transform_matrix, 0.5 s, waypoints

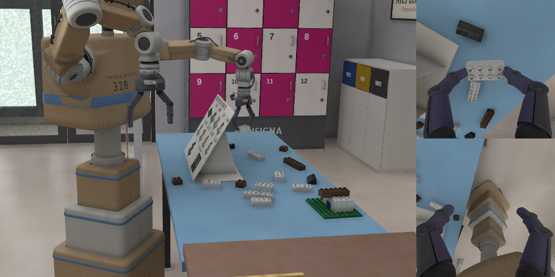R 310 -240 295, 0 0 -100, -69 -73 0, 110, tips 0 -63 146, 0 63 146. L 351 586 113, 0 0 -100, 47 88 0, 56, tips 0 36 145, 0 -37 146. Base. Camera 1018 -1601 629, -35 91 -24, 93 36 1
right matrix: 0.727 -0.687 0.000 0.310 -0.687 -0.727 0.000 -0.240 0.000 0.000 -1.000 0.295; gripper: 0.110; thumb: 0.000 -0.063 0.146; index: 0.000 0.063 0.146
left matrix: -0.884 0.468 0.001 0.351 0.468 0.884 -0.003 0.586 -0.002 -0.002 -1.000 0.113; gripper: 0.056; thumb: 0.000 0.036 0.145; index: 0.000 -0.037 0.146
base: 0.000 0.000 0.000

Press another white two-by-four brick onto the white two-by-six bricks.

right matrix: 0.727 -0.687 0.002 0.309 -0.687 -0.727 -0.001 -0.239 0.002 0.000 -1.000 0.296
left matrix: -0.884 0.467 0.000 0.350 0.467 0.884 -0.001 0.587 -0.001 -0.001 -1.000 0.113; gripper: 0.041; thumb: 0.000 0.000 0.133; index: 0.000 0.014 0.124
base: 0.009 -0.006 -0.016
